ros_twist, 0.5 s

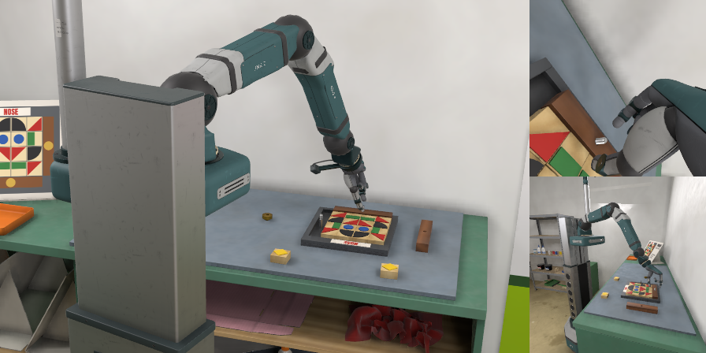R 732 -92 75, 10 -30 -95, 97 26 2, 29, tips 16 15 124, 15 74 126, 6 43 74. Base. Camera -1081 -833 821, 82 47 -33, 51 -86 2

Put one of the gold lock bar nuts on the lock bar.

twist: {linear: {x: -0.080, y: 0.255, z: 0.021}, angular: {x: 0.07, y: 0.03, z: 0.31}}
gripper: {position: 0.028}
thumb: {thumb_x: -0.003, thumb_y: 0.009, thumb_z: -0.001}
index: {index_x: 0.000, index_y: 0.000, index_z: 0.000}
middle: {middle_x: 0.000, middle_y: 0.000, middle_z: 0.000}
cmd_vel: {linear: {x: 0.000, y: 0.000}, angular: {z: 0.000}}
